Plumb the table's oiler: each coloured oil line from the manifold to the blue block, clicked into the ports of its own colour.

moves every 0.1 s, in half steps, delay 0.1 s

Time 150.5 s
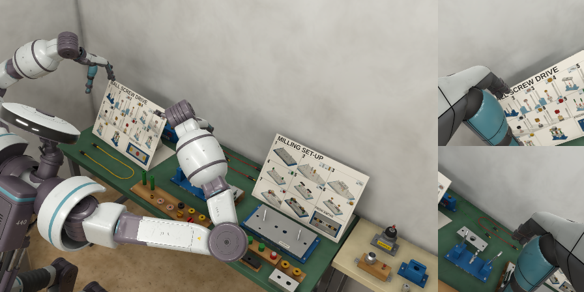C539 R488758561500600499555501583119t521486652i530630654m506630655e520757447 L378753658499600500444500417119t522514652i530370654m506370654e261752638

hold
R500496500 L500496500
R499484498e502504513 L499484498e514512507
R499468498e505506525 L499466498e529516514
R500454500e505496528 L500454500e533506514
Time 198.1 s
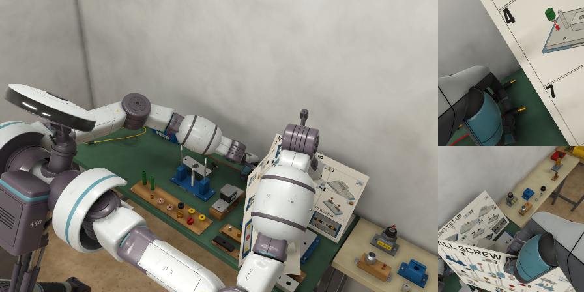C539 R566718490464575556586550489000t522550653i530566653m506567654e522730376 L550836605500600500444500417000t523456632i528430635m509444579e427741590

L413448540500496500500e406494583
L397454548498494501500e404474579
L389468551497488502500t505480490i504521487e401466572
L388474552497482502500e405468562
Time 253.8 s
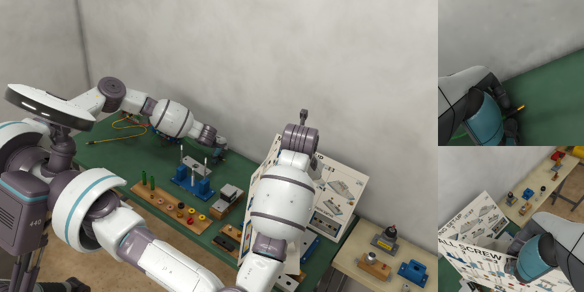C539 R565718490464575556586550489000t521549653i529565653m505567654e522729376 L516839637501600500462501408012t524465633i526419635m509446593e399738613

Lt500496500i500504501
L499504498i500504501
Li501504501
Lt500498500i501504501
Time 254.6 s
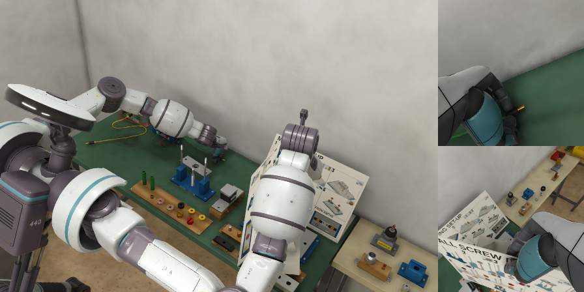C539 R565718490464575556586550489000t521549653i529565653m505567654e522729376 L516839637501600500461501408001t524459634i527428635m509446593e399737613

Lt503480489i504518489m500501496
Lt503479488i504519488m500500496
Lt503478489i504520489m500500496
Lm500500496
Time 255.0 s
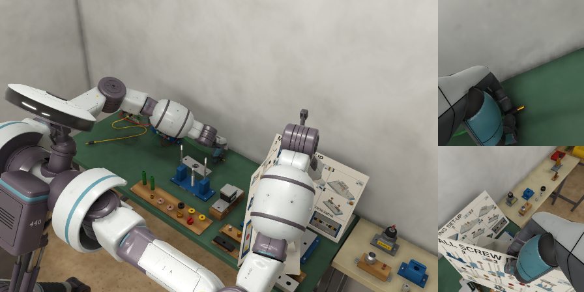C539 R566718490464575556586550489000t521549653i529565653m505567654e522729376 L516840637500600500461500408000t524456632i527430634m509446589e399738613

Lm500500496
L500502500i504520488m500500496
hold
Lm500500496
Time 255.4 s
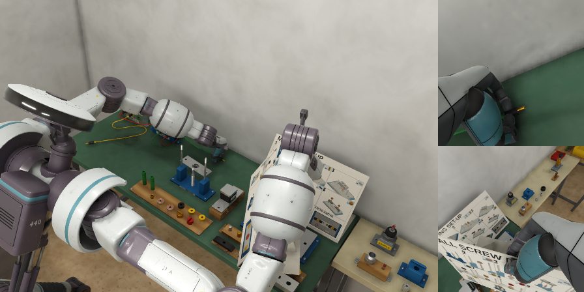C539 R565718490464575556586550489000t521549653i529565653m505567654e522729376 L516840637500600500461500408000t523456632i528430634m509446584e399738613

hold
hold
L498488501m500498498
L496468501
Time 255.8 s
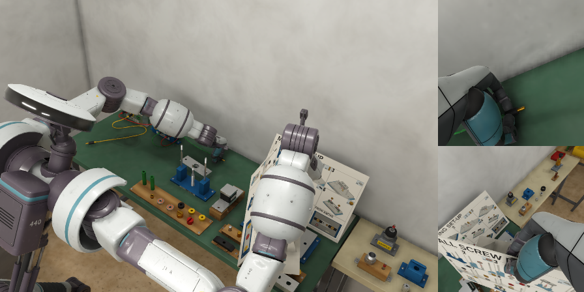C539 R565718490464575556586550489000t521549653i529565653m505567654e522729376 L516839637500600500461500408000t523456632i528430634m509446580e399738613

L483436504e476454514
L465416505e455440523
L434412506e430432533
L405426502e403436539
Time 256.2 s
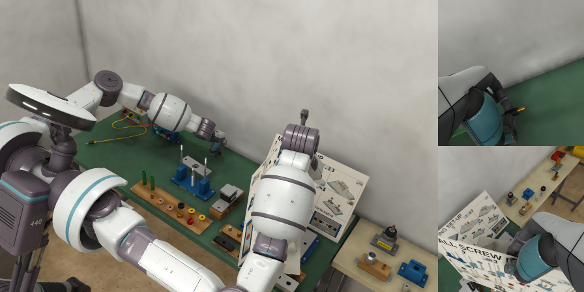C539 R566718490464575556586550489000t521549653i529565653m505567654e522729376 L512829637500600501461501408000t523456632i528430635m509444579e394730616

L383448495e389444539
L374468489e384458535
L370486482e385470530
L370494479498496501500e386478524
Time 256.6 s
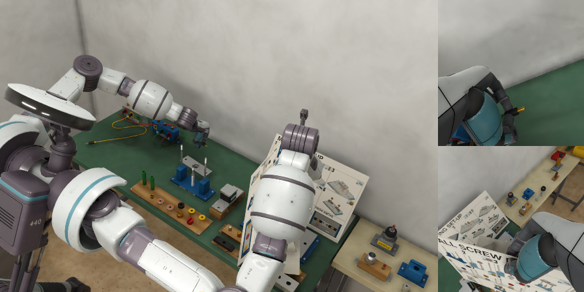C539 R565718490464575556586550489000t521549653i529565653m505567654e522729376 L491817636501600501461501408000t523456632i528430635m509444579e372719623

L369502475498492501500e396488517
L369506475501486502500e398492514
L369510475501482502500e406494508
L368512476503478501500e407500505
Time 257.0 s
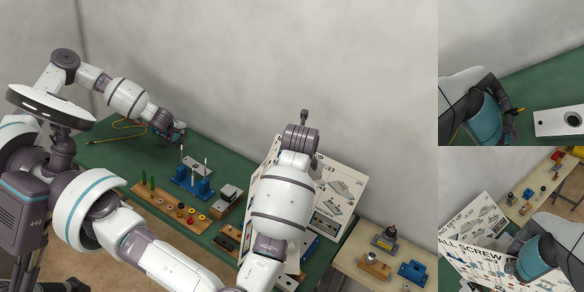C539 R566718490464575556586550489000t521549653i529565653m505567654e522730376 L464816631502600502466502406000t522456632i528430635m509444579e350716627

L370510479503474501500e412504502
L367516479503470501500t506479489i504520487e415512500
L370512482504466499500e420512496
L369514485506462501500e426512494
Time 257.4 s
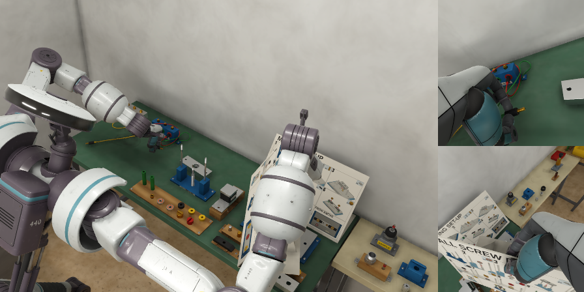C539 R566718490464575556586550489000t521549653i529565653m505567654e522730376 L438818627503600504483505402000t523456632i528430635m509444579e331717627

L370514489507458503500e431514494
L368512495507454503500e431520491
L367514500507450503500e434524489
L370510511508446504500e441522487
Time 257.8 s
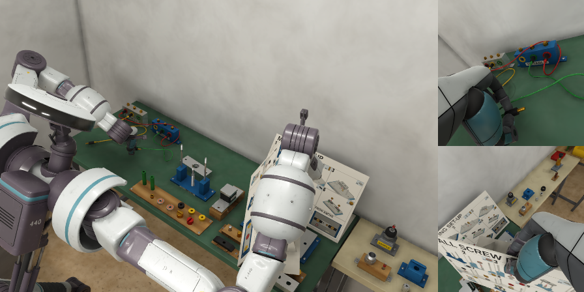C539 R566718490464575556586550489000t521549653i529565653m505567654e522729376 L411820624502600510512509401000t523456632i528430635m509444579e315720625

Rm502484491 L375506526509440506500e448520487
L383502545512432507500e457514490
L400498570511428509500e477514494
L426494594510426510500e498510501
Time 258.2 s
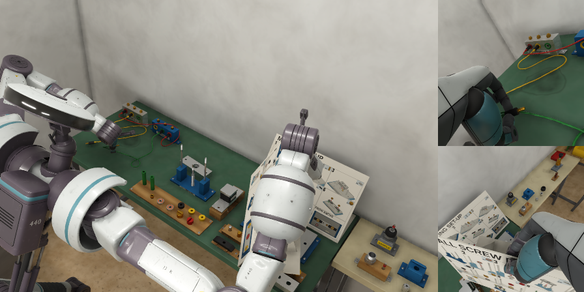C539 R565718490464575556586550489000t521549653i529565653m506567654e522729376 L386821629495599515550516415000t523456632i528430635m509444579e302724622

L466486615508436509500e533498509
L501488623507448510500e560498517
L534486625504466507500e571498519
L554490618503482505500e586500519
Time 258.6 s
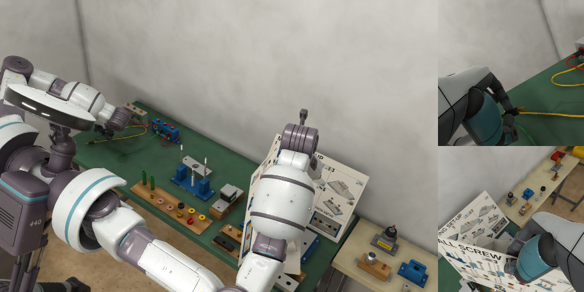C539 R565718490464575556586550488000t521549653i529565653m507567654e522729376 L376819651483597516581523446000t523456632i528430635m509444579e306725624

L566498612502492503500e589500517
Re501502502 L577504607503498501500e595506515
L579520596e598520513
L577534585e598526509
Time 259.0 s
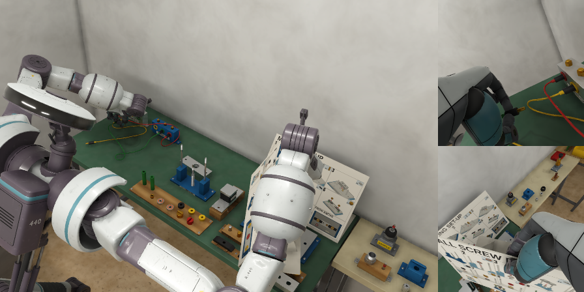C539 R565718490464575555586550488000t521549653i529565653m507567654e522729376 L388818674479597515585525454000t523456632i528430635m509444579e324725627

L560540563
L536546539
L517540518
L507528507t504478488i504522487
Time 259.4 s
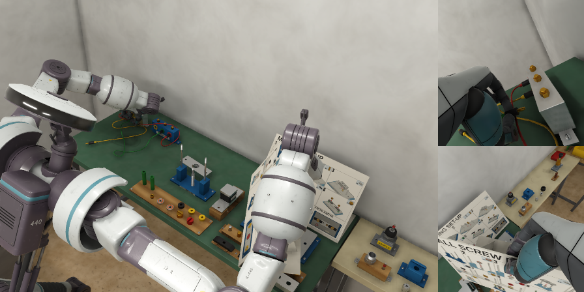C539 R566718490464575555586550488000t521549653i529565653m507567654e522729376 L400826687479597515585526454000t523456632i528430635m509444579e340731629

L502514503
hold
L500502500
hold
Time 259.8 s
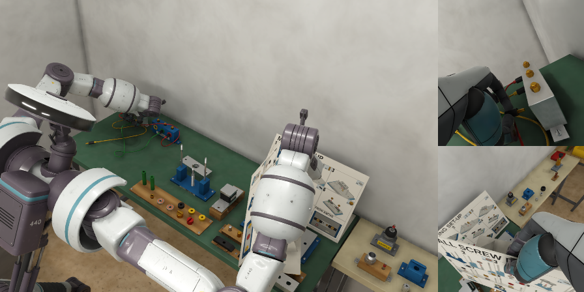C539 R566718490464575556586550489000t521549653i529565653m507567654e522729376 L401830689479597516585526453000t522456632i528430635m509444579e341733629

hold
hold
L501498502502492499500
L503496505503484498500
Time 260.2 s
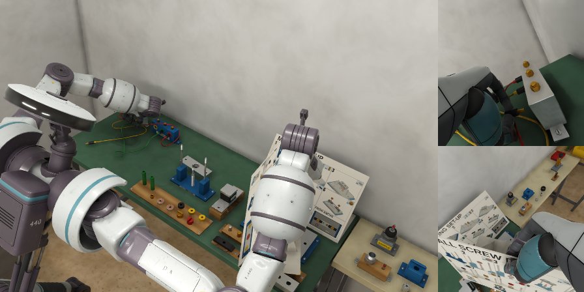C539 R566718490464575556586550489000t521549653i529565653m507567654e522729376 L401830689479597516585526453000t522456632i528430635m509444579e341734629

L506496506506480498500
L506496506504482499500
L507498507503488501500
L508498512e521496498
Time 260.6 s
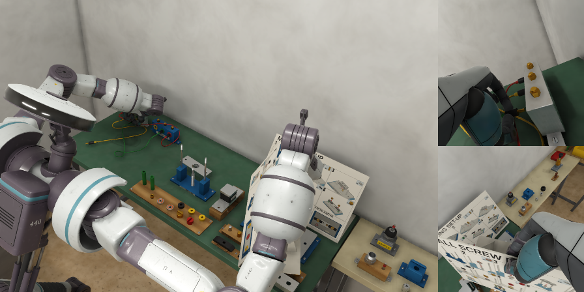C539 R566718490464575555586550488000t521549653i529565653m507567654e522729376 L402829689479596516590526465000t522456632i528430635m509444579e345736629

L508500512e516496499
L507498510
L506500508
L507500510
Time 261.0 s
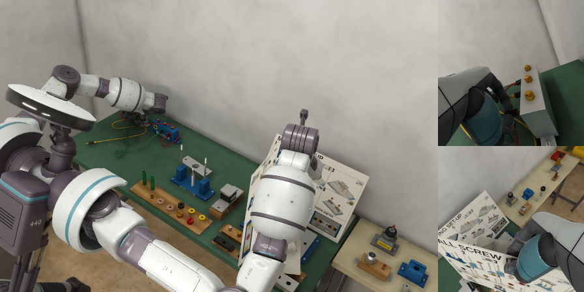C539 R566718490464575556586550488000t521549653i529565653m507567654e522730376 L403829692478596516591526467000t522456632i528430635m509444579e348736628

hold
Lt506477488
Li504523485
hold
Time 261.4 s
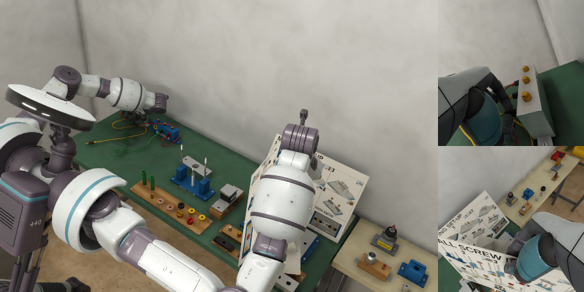C539 R565718490464575556586550489000t521549653i529565653m507567654e522730376 L404829693478596516591526467000t521455632i528430636m509444579e349736628

L504500502t507475486i505525483
Rt505543477m500485492 L506500506t507474485i505526482
L511500512t508473484i506527481
L516502516
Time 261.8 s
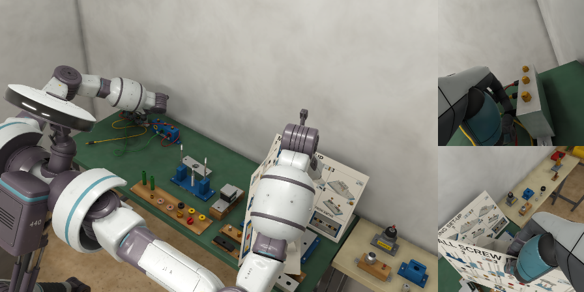C539 R565718490464575556586550489000t521549653i529565653m506567654e522730376 L404829693478596516591526467000t520455632i527430636m509444579e350736628

L521502520
L522502519
L521500520
L518500517
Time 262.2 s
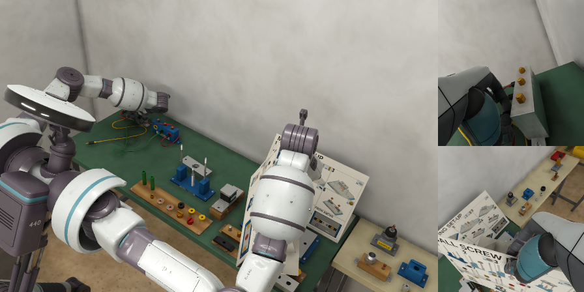C539 R565718489464575556586550489000t521549653i529565653m503566654e522730376 L406829695478596516591526467000t517453632i527429636m509444579e353737628

hold
hold
hold
L506502506t512477487i506526483m500500501
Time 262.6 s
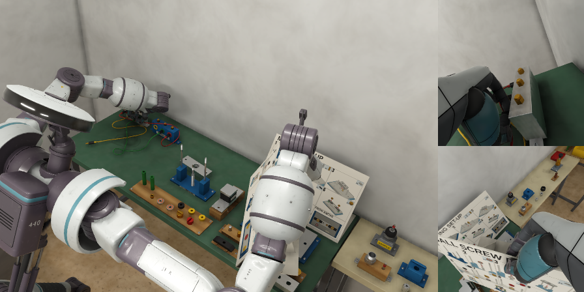C539 R565717489464575556586550489000t521549653i529565653m503566654e522730376 L406829696478596516591526468000t515452632i527429636m509444579e353738628

L496502498t510489494i503513491m500501506
L496502493t506503500i500499498m500500507
L497502495t505508501i499493499m500502510
L496502493498506501500t506508501i498492499m500501509e493490500
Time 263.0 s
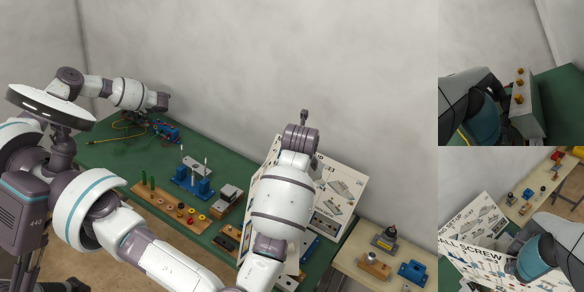C539 R566718490464575556586550488000t521549653i529565653m503566654e522730376 L406829695479596517591526467000t518454632i528429636m509445584e352737628

L490502490496514501500t506507501i499493500
L486500483494520502500t505505501i499498500
L484502480493524504500i500501500
L486502483495522503500t500500501
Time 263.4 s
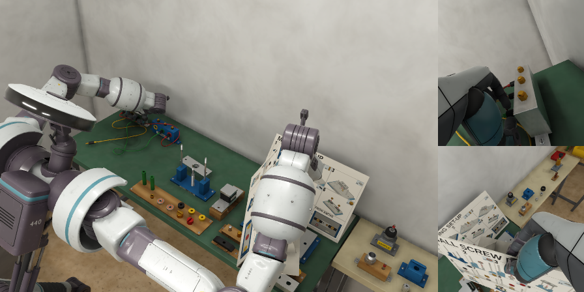C539 R566718490464575556586550489000t521549653i529565653m503566654e522729376 L405830693479596516587526459009t525463633i526421635m509446593e348735628

L491502487497518502500t498498500
Rt505543477m504484492 L493502493497510499500t499494498i501503499m500500498
L498500497498504501500t500491496i501506497m500501496
Lt500491496i501507497
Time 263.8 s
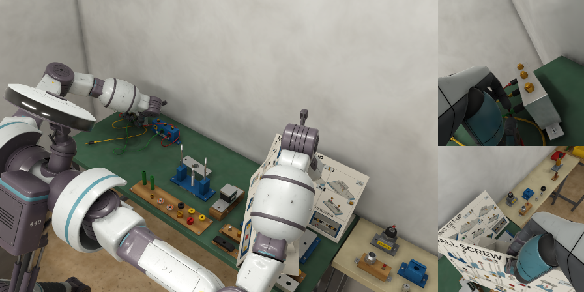C539 R566718490464575556586550489000t521549653i529565653m505566654e522729376 L402830690479597516581526447007t525461633i526423635m509446592e341733629

Rm499485492 L500500500t500495499m500500496
Lt499506503i499495503m500500503
Lt499505503i499497503m500499505
Lt499500502i500502502
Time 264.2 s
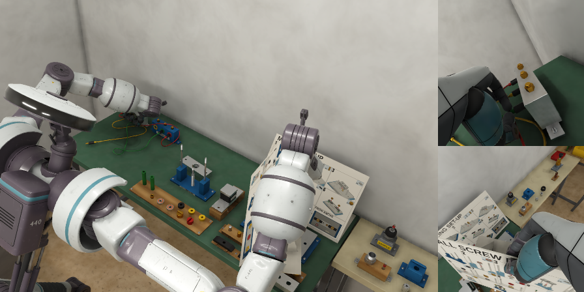C539 R566718490464575556586550489000t520549653i529565653m506567654e522729376 L402830690479596516581526447000t525455631i527428633m509446588e341733629

Lt500495501
Rm502484491 Lt500494500i500504500
Lt500495500i500504500
Li501504501
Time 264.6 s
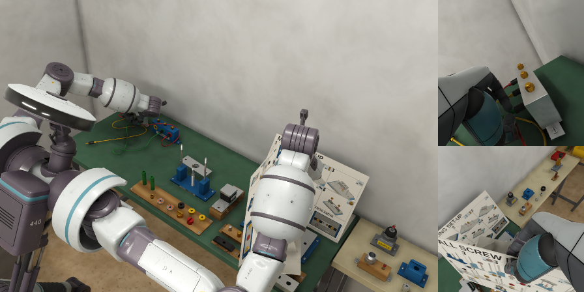C539 R566718490464575556586550489000t520549653i529565653m505567654e522729376 L402830690479596516581526447000t524454633i527429635m509446593e341733629

Lt500497500i500499500
Lt501494497i501506497m500500499
Lt502483490i503516490m500500496
Lt504475483i505525483
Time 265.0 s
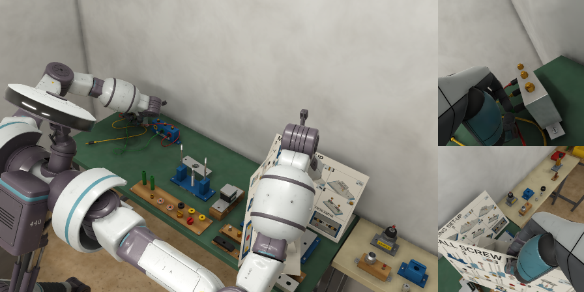C539 R566718490464575556586550489000t520549653i529565653m505566654e522729376 L402830690479596516581526447000t524452634i527430636m509446593e341733629

Lt505475483i506525483m500500496
Li505523484m500500496
Lm500500496
Lm500500496
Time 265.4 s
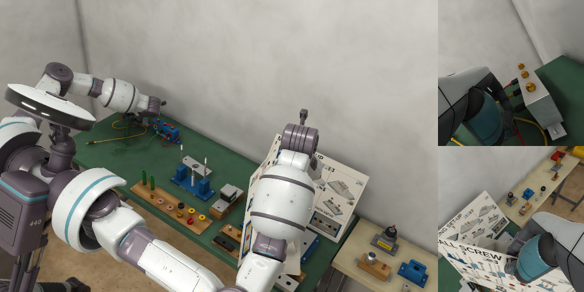C539 R565718490464575556586550489000t520549653i529565653m505566654e522729376 L402830690479596516581526447000t523448632i528435633m509445587e341733629

Lm500500496
Lm500500496
Lm500500496
Lt506476484m500499497
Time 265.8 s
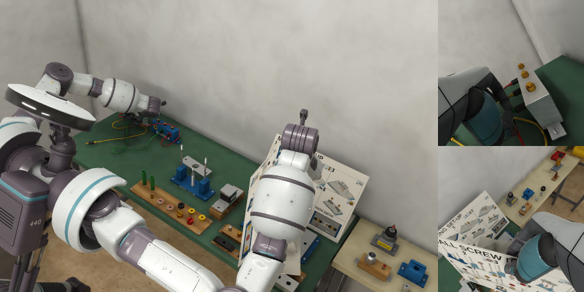C539 R565718490464575556586550489000t520549653i529565653m505566654e522729376 L402830690479596516581526447000t523448632i528435633m509445582e341733629

Lm500499498
hold
hold
L509498506
L513498513
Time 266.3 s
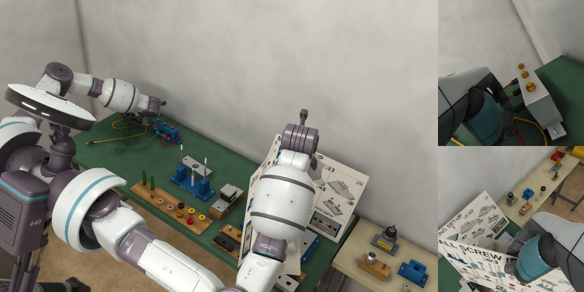C539 R565718490464575556586550489000t520549653i529565653m505566654e522729376 L402830690479596516581526447000t523448632i528435633m509444579e341733629

L518498517
L523498520e526498499
L527498525i505523485e528496498
L531498528t507477484
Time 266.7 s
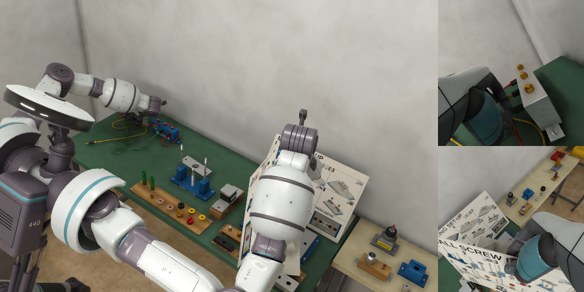C539 R565717489464575556586550489000t520549653i529565653m505566654e522729376 L402830691479596516581526447000t521447632i528435634m509444579e343733629

Li505523484
Lt512477485i505524484
hold
L524500518
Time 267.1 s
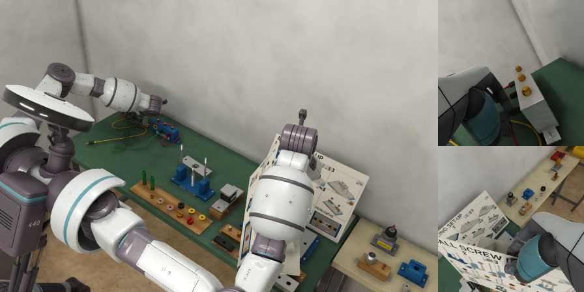C539 R565717489464575556586550489000t520549653i529565653m505566654e522729376 L403830692479596516581526448000t516445631i528435634m509444579e344733629

Lt513477485i506525482
L525500519
L526500521t514478485i506526481
hold
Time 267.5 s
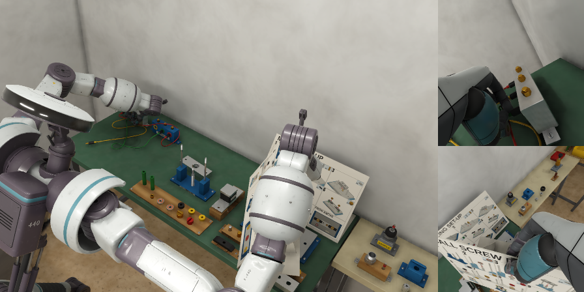C539 R565717489464575556586550489000t520549653i529565653m505566654e522729376 L403829692479596516581526448000t515444631i528434635m509444579e344733629

L526502524
L526504521
L528506520
L530504519
hold
L528502520
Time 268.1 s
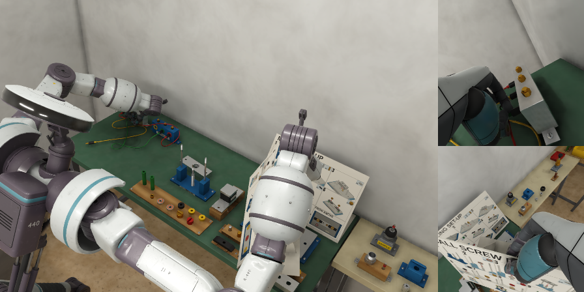C539 R565717489464575556586550489000t520549653i529565653m505566654e522729376 L403829692479596517582526449000t514443631i528434635m509444579e344734629

L526500521
hold
L528502520t514478484i506527480
hold
L528504520
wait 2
L529502521
L530500523
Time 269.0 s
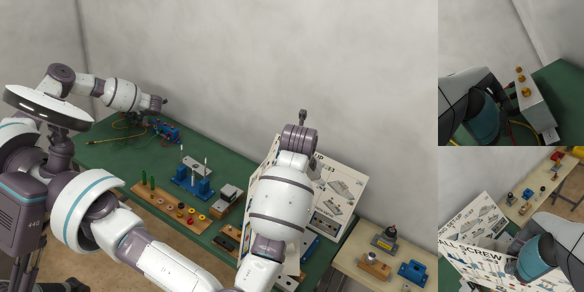C539 R565717489464575556586550489000t520549653i529565653m505566654e522729376 L403829693479596516582526449000t514443631i528434635m509444579e344734629

L528502524
L527504525
L528506524
L530506523
L532504522
L533504521
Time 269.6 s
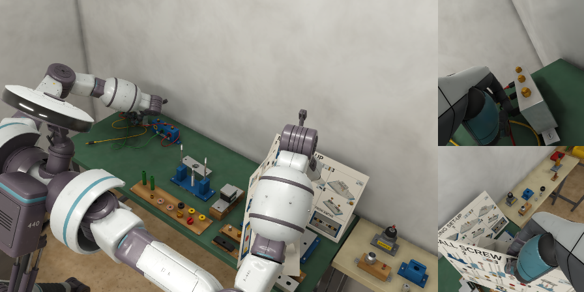C539 R564717488464575556586550489000t520549653i529565653m505566654e522729376 L403829693479596517582526449000t514443631i528434635m509444579e345734629

L532502522
L530500523
L530502523
hold
L530504523
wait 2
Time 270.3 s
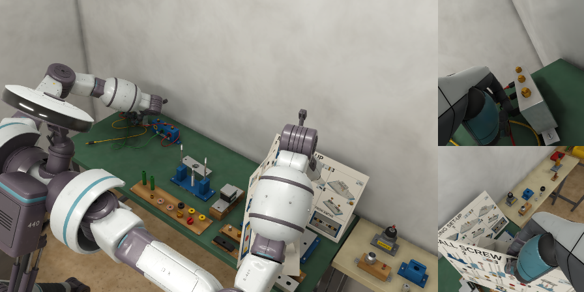C539 R564717489464575556586550489000t520549653i529565653m505566654e522729376 L403829693479596517582526449000t514443631i528434635m509444579e345734629

L514504507t514481487i506524483m500500501
L500504493t512495495i503511492m500501506e488490501
L500506493t508511501i500494498m500502510e493492500
L504504492t505517502i498487500m500500508e504494499
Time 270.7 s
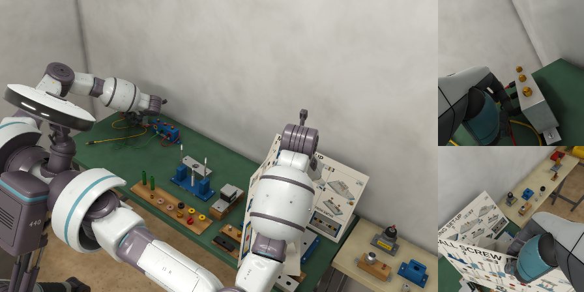C539 R565718490464575556586550488000t520549653i529565653m505566654e522729376 L403830692480596517581526448000t515445630i529435635m509445583e343733629

Rt506543476 L504500492t505516503i496487502m500500508
L497500492t506511502i497491502
Lt504504501i499498501
Lt503501500i500501500
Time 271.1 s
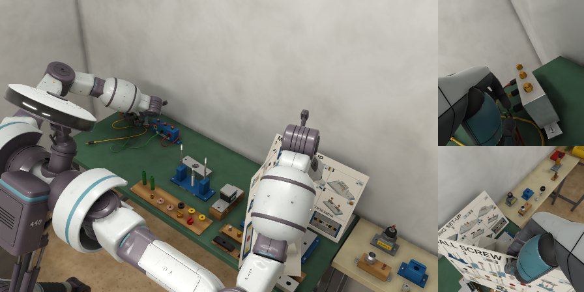C539 R566718489464575556586550488000t520549653i529565653m505566654e522729376 L403830690479596516581526447009t523463633i526420636m509446592e343732629

Lt501499499
Lt500495498i501504498m500500498
Lt500491497i501507496m500500496
Lt501483494i503514493
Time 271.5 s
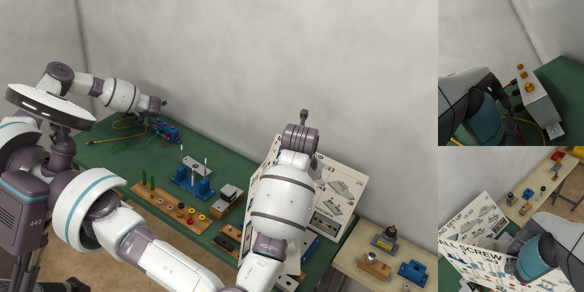C539 R566718490464575556586550489000t520549653i529565653m505566654e522729376 L402830690479596516581526447005t525460632i527423635m509446592e342732629

Lt503478489i504520489m500500496
Lt503479489i504518490m500500496
Lt502480489i503518491m500500496
Lt503479488i504519490m500500496
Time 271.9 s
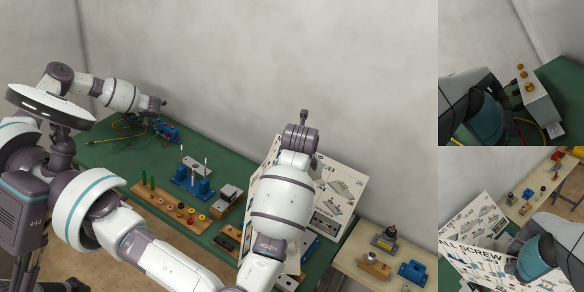C539 R566718490464575556586550489000t520549653i529565653m505566654e522729376 L402830690479596516581526447000t525450630i528432631m509446586e342732629

Lt503479488m500500496
Lt503478487i504520488m500500496
Lt503480488i504519489m500500496
Lt504477486i505521487m500499497
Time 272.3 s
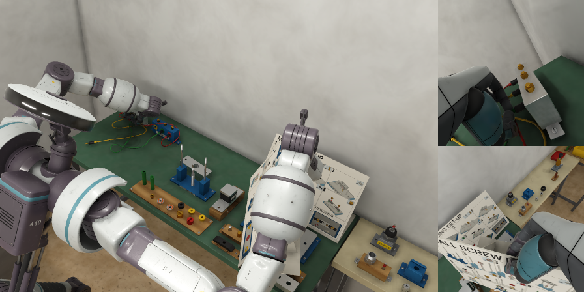C539 R566718490464575556586550489000t520549653i529565653m505566654e522729376 L402830690479596516581526447000t525450632i528432633m509446581e342732629

Lt504475484i505523485
Lm500499499
Lt504475483
Lt504474483i505523484
hold
Li505524484
L503504505t504474482i505524483
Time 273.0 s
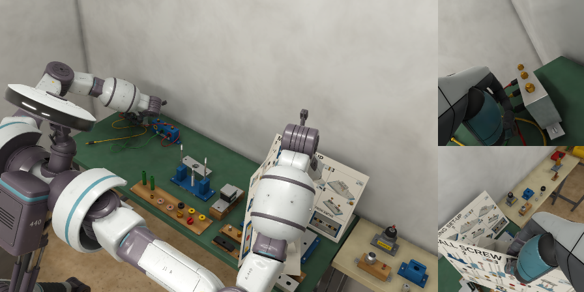C539 R566718490464575556586550489000t520549653i529565653m505566654e522729376 L402829690479596516581526447000t525449633i528432635m509444578e342732629

L510504510
L516504516
L521502520
L524502525i506525483
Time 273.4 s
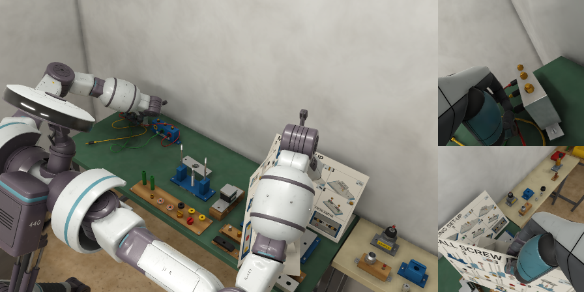C539 R565718489464575556586550489000t520549653i529565653m505566654e522729376 L403829690479596516581526447000t524449633i528432635m509444578e343733629

L525502526
L525504522t508474481i506526482
Lt510474481
hold
